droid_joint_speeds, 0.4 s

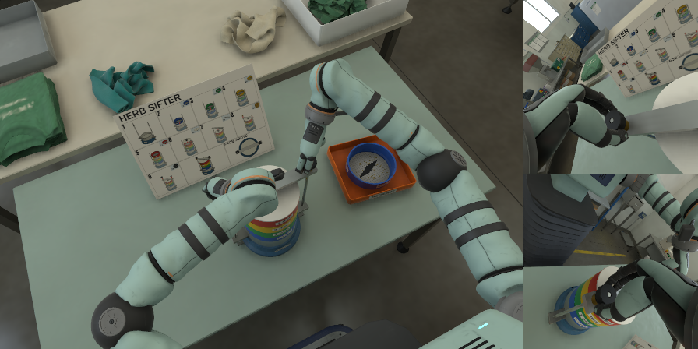R joints 83 34 -39 58 158 -138 -27, 538 -109 312, 0 0 -100, -59 81 0, 28, tips 12 19 105, 18 60 105, 4 60 105. L joints 94 45 -68 102 108 -132 149, 536 107 311, 0 0 -100, -86 -51 0, 30, tips 13 -18 105, 18 -60 105, 4 -61 105. Torso joints 256. Base. Camera 194 154 1062, 43 -18 -89, -43 -90 -3

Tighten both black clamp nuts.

[-0.46, 0.30, 0.33, 0.97, -1.20, 1.18, 0.99, 0.86, 0.005, 0.030, -0.012, -0.001, -0.024, -0.008, 0.000, -0.015, -0.006, -0.75, 0.11, 0.91, 0.26, -0.71, 0.79, -2.27, 0.85, 0.004, -0.042, -0.015, 0.001, 0.034, -0.010, 0.000, 0.022, -0.005, 0.001, 0.000, 0.000, 0.000]
